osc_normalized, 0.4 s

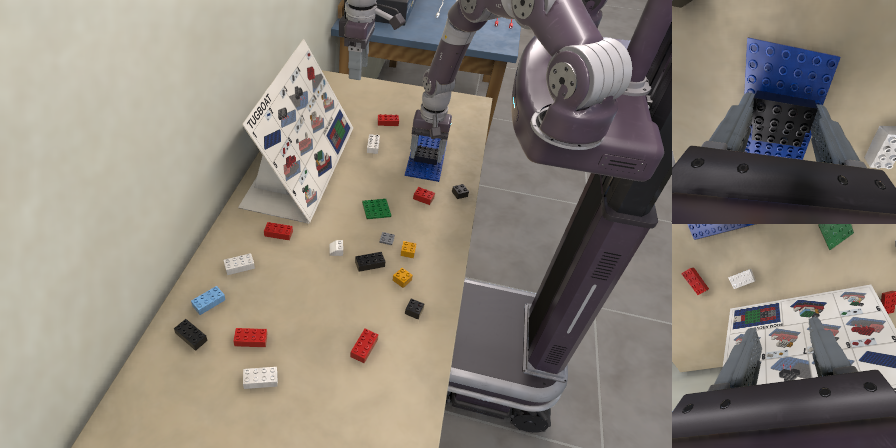R 509 -49 307, 0 0 -100, 0 100 0, 54. L 319 -118 40, -1 1 -100, 100 1 -1, 62. Base. Camera 261 1095 954, 17 -68 -71, -96 -27 2

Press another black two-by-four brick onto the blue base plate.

[0.000, 0.000, 0.000, 0.000, 0.000, 0.000, -0.15, 0.000, -0.007, -0.056, 0.000, 0.000, 0.000, -0.10, 0.000, 0.000, 0.000]
